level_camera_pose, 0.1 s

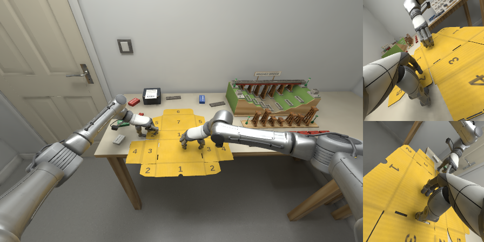R 57 611 495, 0 99 16, -99 -2 15, 59, tips 13 14 134, 25 88 135, 6 89 136, -11 89 131. L -173 621 582, 24 97 1, -97 24 -4, 28, tips 15 -20 122, 17 -81 123, 7 -47 80, -11 -44 71. Base. Camera 1480, 0 66 75, 100 0 0
R514653374500599516401498515059t500500500i500500500m500500500r500500500 L457655396524597501403524496028t500500500i500500500m500500500r500500500 B500500500

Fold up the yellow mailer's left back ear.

R515655374501599515401499515059i500498500 Lr500500501
